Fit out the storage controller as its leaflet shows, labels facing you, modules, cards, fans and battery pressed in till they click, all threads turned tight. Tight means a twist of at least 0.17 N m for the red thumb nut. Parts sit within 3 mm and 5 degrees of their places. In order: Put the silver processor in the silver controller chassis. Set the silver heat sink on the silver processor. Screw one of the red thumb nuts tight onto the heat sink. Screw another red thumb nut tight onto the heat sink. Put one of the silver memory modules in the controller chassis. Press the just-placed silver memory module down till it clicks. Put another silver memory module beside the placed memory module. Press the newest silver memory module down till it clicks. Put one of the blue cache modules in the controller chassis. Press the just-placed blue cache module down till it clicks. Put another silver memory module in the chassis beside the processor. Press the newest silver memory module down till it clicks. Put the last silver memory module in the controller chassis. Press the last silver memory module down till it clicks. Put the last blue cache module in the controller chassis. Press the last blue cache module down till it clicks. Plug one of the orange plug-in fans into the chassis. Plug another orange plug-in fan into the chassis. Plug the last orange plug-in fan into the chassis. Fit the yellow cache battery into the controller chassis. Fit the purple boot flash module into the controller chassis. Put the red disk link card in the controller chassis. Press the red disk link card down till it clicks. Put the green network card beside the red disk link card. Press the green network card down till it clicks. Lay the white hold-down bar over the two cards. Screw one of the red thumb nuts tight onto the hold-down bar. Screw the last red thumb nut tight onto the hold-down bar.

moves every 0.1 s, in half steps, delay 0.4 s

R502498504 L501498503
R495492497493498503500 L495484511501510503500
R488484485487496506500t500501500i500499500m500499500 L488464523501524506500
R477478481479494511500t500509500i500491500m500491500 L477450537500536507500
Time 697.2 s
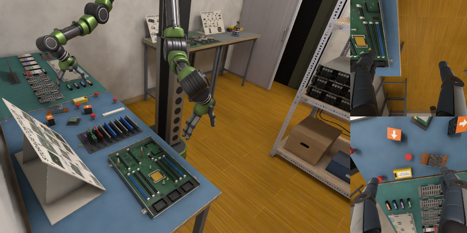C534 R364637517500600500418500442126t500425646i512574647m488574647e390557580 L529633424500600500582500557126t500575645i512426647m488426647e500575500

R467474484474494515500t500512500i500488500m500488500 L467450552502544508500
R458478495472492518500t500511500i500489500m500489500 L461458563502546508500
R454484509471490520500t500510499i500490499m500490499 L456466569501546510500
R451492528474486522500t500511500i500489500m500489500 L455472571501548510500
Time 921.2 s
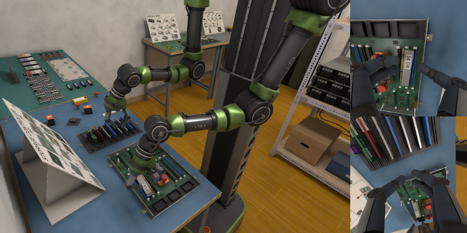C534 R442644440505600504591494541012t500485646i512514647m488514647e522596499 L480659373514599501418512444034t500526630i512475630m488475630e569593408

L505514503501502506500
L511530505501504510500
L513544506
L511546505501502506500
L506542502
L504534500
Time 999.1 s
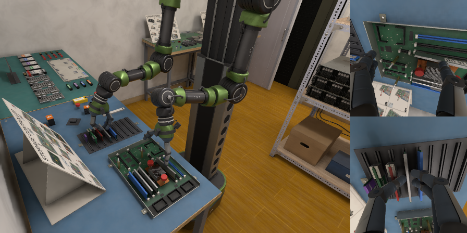C534 R418663458504600503578495563007t500488645i512512647m488512646e484604534 L486655415474596510559523422126t500575645i512426646m488426646e566605463

Rt500522488i500483492m500486493
Rt500528482i500477488m500479489
Rt500526483 Lt500497501
Rt500525485m500479489 Lt500497502
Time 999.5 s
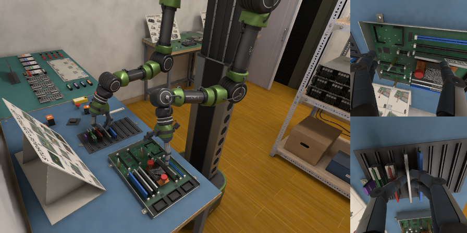C534 R418663458504600503578495563004t500489646i512510647m488510647e484604534 L486657416476597506560519422126t500576645i512426646m488426646e566605463

Ri500477488 Lt500496502
hold
R501500491
Lt500496502
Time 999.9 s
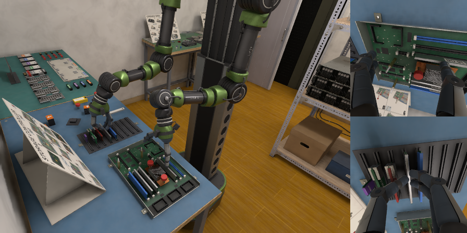C534 R418664458504600503578495563000t500492644i512509646m488509646e484604534 L486658416477597506560519422126t500577645i512426646m488426646e566605463

Lt500495502
hold
R499498494
Lt500495502
hold
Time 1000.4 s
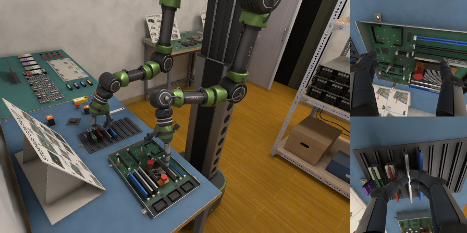C534 R418664458504600503578495563000t500492644i512509646m488509646e484604533 L486658416477597506560519422126t500576645i512426646m488426646e566605463

L501522498t500495502
L500510496t500494502
L499502494
L497498493
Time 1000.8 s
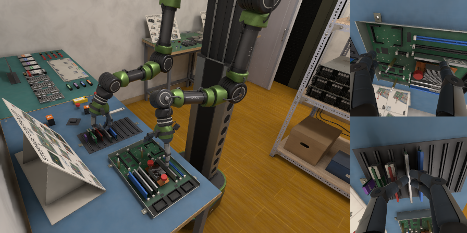C534 R418663458504600503578495563000t500492644i512509646m488509646e484604533 L486658415477597506560519422126t500576645i512426646m488426646e566605463

L498498496
L498500499
L499500502
L499496502t500496502
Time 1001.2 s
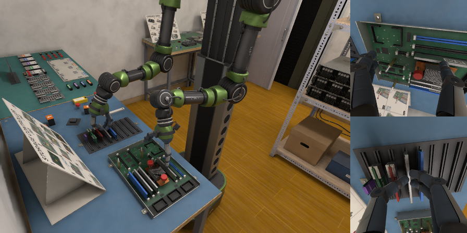C534 R418663457504600504578494563000t500492644i512509646m488509646e484604533 L486658415477597507560520422126t500575645i512426646m488426646e565605463

L499486502
L499470502
L502458501t500500501
L503466502t500503498
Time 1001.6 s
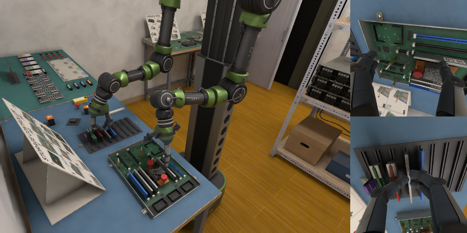C534 R418663457504600504578494563000t500492644i512509646m488509646e484604533 L486657414475596510559523423126t500575645i512426646m488426646e565605463

Lt500504498
Rt500524486i500477488m500478488 L502492501
hold
hold
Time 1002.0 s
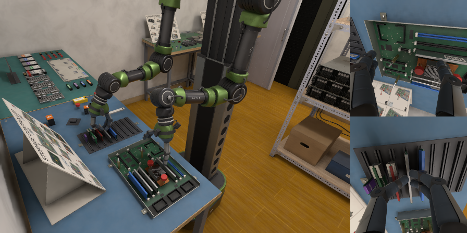C534 R418663457504600504578494563000t500492644i512509646m488509646e484604533 L485653415474596511558525423126t500571647i512426646m488426646e565605463

R502476501 L523474479
R507454500 L548450454
R532434494 L575446426
R562430487498500499500i500483491m500485492 L593456409
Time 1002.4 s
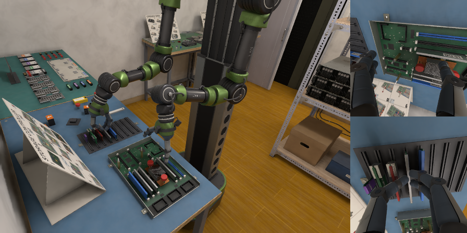C534 R418663457504600504578494563000t500492644i512509646m488509646e484604533 L485651415473596512558526423126t500575646i512426646m488426646e565605463

R595442477497500498500t500521487m500484492 L602470401
R615460471 L606476396
R628480465497500498500i500482490 L607480395
R632490463497500498500 L605480394
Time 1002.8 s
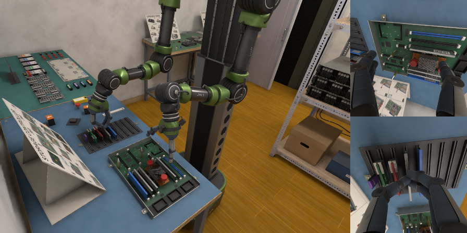C534 R419658457504600503578495563000t500496642i512504645m488505644e484604534 L491645409473596512558526423126t500575645i512426646m488426646e566605463

R633494458495500497500 L602482399
R631496453 L594482408
R628496446496500495500 L567488436
R627498441 L538492465
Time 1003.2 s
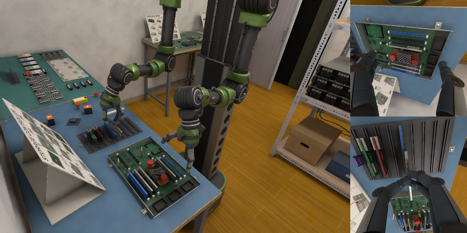C534 R436650452505600502578495563000t500497642i512505645m488506645e488605537 L508641392473595512558526423126t500575645i512426646m488426646e567605462

R621496432495498497500
R616496424495498497500
R610496416
R604496407495500497500
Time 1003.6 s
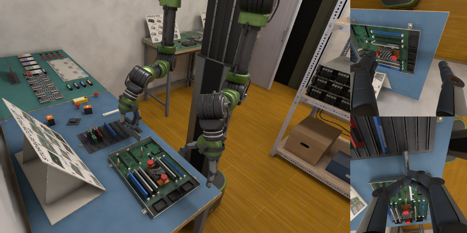C534 R457650445506600500578496563000t500497642i512505645m488506645e490605539 L523638377473595512558526423126t500575645i512426646m488426646e566604458

R598496401
R589498396495500497500
R582508396
R572522401495500497500
